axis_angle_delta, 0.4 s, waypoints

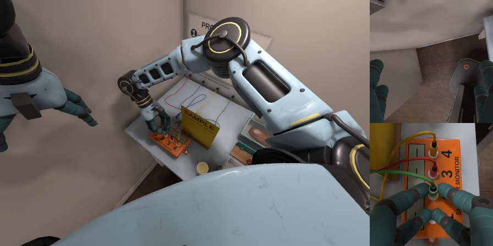R 381 -20 74, -45 -24 -86, -55 84 6, 7, tips 18 -9 132, 19 14 131, -19 6 130, -19 -6 130. L 325 192 335, 7 42 -90, 30 -87 -39, 112, tips 19 66 131, 19 -66 131, -19 -66 131, -19 66 131. Base. Head -20 60. Camera 117 -22 553, 47 -17 -86, -34 -94 0

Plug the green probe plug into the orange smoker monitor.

right position: -0.1 0.1 -0.6; rotation: -0.83 -0.54 -0.16 3.7; gripper: 0.0; thumb: 0.0 0.6 -0.2; index: 0.1 -1.0 -0.4; middle: 0.0 -0.5 -0.2; ring: 0.0 0.5 -0.2
left position: 0.0 0.0 0.0
base: 0.0 0.0 0.0
